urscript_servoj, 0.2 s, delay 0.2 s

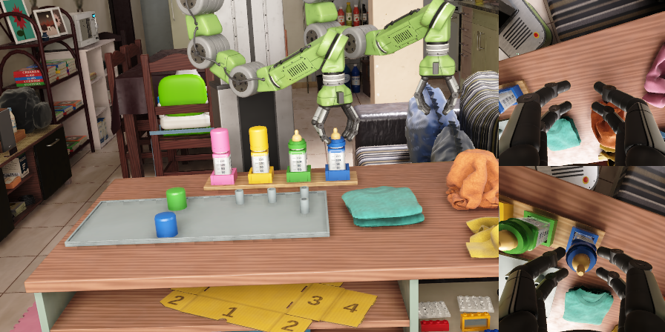R joints -35 5 45 67 114 155 63, 456 67 130, 1 0 -100, 7 100 0, 46, tips 19 -31 146, 18 30 146, -18 31 146, -18 -30 146. L joints 16 3 73 36 60 -148 -84, 540 332 189, -1 0 -100, 62 79 0, 34, tips 18 25 146, 18 -25 146, -18 -24 146, -18 24 146. Torso joints 726. Base. Camera 2003 -631 594, -92 26 -30, 30 95 -8
servoj([-0.6158, 0.0795, 0.7768, 1.1672, 1.9898, 2.7010, 1.1037]) # right
rq_move(163) # right
set_thumb([0.019, -0.031, 0.146]) # right
set_index([0.018, 0.030, 0.146]) # right
set_middle([-0.018, 0.031, 0.146]) # right
set_ring([-0.018, -0.030, 0.146]) # right
servoj([0.2818, 0.0543, 1.2737, 0.6335, 1.0439, -2.5775, -1.4742]) # left
rq_move(186) # left
set_thumb([0.018, 0.025, 0.146]) # left
set_index([0.018, -0.025, 0.146]) # left
set_middle([-0.018, -0.024, 0.146]) # left
set_ring([-0.018, 0.024, 0.146]) # left
set_torso([0.726])
set_base([0.000, 0.000, 0.0000])

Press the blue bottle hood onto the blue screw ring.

servoj([-0.4693, -0.0694, 1.1252, 1.0189, 1.8632, 2.8457, 0.7599]) # right
rq_move(127) # right
set_thumb([0.018, -0.040, 0.146]) # right
set_index([0.018, 0.040, 0.147]) # right
set_middle([-0.018, 0.040, 0.146]) # right
set_ring([-0.018, -0.040, 0.147]) # right
servoj([0.2808, 0.0554, 1.2723, 0.6332, 1.0429, -2.5768, -1.4738]) # left
set_index([0.018, -0.026, 0.146]) # left
set_middle([-0.018, -0.025, 0.146]) # left
set_base([0.000, 0.000, 0.0002])
